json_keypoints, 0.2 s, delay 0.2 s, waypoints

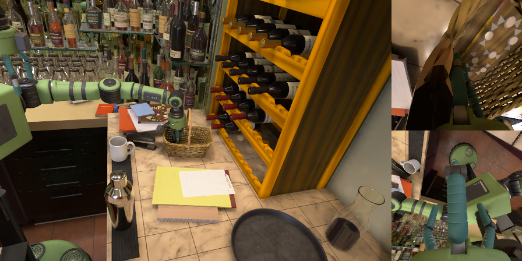R 287 -1 434, 0 0 -100, 0 -100 0, 102. L 606 485 33, 7 8 -99, 99 -13 6, 18. Camera 890 -452 747, -17 82 -55, 95 28 11
{"right": {"points": [286.9, -0.9, 553.8, 287.0, 60.3, 433.9, 286.7, -61.6, 433.6]}, "left": {"points": [597.7, 474.9, 152.6, 624.6, 482.3, 34.3, 587.0, 487.3, 32.2]}}

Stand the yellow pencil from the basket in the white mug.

{"right": {"points": [286.5, -0.5, 553.8, 286.7, 60.7, 433.9, 286.4, -61.3, 433.7]}, "left": {"points": [598.7, 474.1, 137.1, 624.9, 481.9, 18.8, 587.3, 486.8, 16.8]}}
